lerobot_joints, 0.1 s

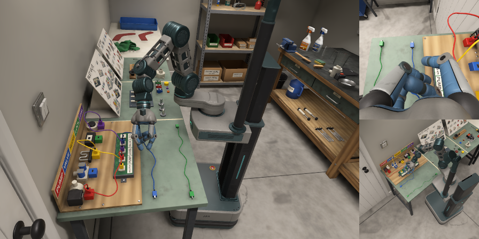R joints 4 -44 11 128 -36 13 97, 391 386 154, -11 67 -74, 75 -43 -50, 0, tips 0 21 128, 20 0 157, 0 -19 96, -20 0 157. Torso joints 585. Base. Camera 292 1101 834, -4 -80 -59, -100 -1 8
{"j1.pos": 3.7, "j2.pos": -44.1, "j3.pos": 11.1, "j4.pos": 127.7, "j5.pos": -36.4, "j6.pos": 12.8, "j7.pos": 97.0, "grip.pos": 0, "thumb_x.pos": 0.0, "thumb_y.pos": 21.1, "thumb_z.pos": 128.4, "index_x.pos": 20.3, "index_y.pos": 0.0, "index_z.pos": 157.5, "middle_x.pos": 0.0, "middle_y.pos": -18.8, "middle_z.pos": 95.8, "ring_x.pos": -20.1, "ring_y.pos": 0.0, "ring_z.pos": 157.2, "t1.pos": 584.9, "forward.pos": 0.0, "left.pos": 0.0, "turn_left.pos": 0.0}

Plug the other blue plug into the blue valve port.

{"j1.pos": -4.2, "j2.pos": -42.0, "j3.pos": 15.6, "j4.pos": 131.1, "j5.pos": -31.9, "j6.pos": 4.2, "j7.pos": 118.1, "grip.pos": 0, "thumb_x.pos": 0.0, "thumb_y.pos": 27.9, "thumb_z.pos": 121.5, "index_x.pos": 20.8, "index_y.pos": 0.0, "index_z.pos": 156.6, "middle_x.pos": 0.0, "middle_y.pos": -23.5, "middle_z.pos": 98.6, "ring_x.pos": -20.7, "ring_y.pos": 0.0, "ring_z.pos": 157.4, "t1.pos": 584.9, "forward.pos": 0.0, "left.pos": 0.0, "turn_left.pos": 0.0}
